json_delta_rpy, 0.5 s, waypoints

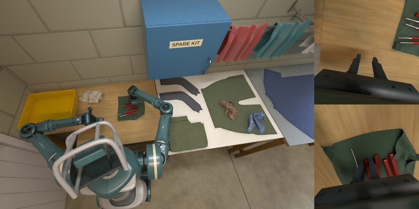R 549 -93 18, 0 0 -100, -100 -1 0, 15. L 364 167 93, 26 1 -97, 1 -100 -1, 34. Base. Camera -56 -201 1080, 49 -6 -87, -9 -100 2

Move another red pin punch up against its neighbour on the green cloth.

{"right": {"position": {"x": -0.1, "y": 0.0, "z": 9.5}, "grip": 0.08}, "left": {"position": {"x": -0.1, "y": 0.0, "z": 0.0}}}
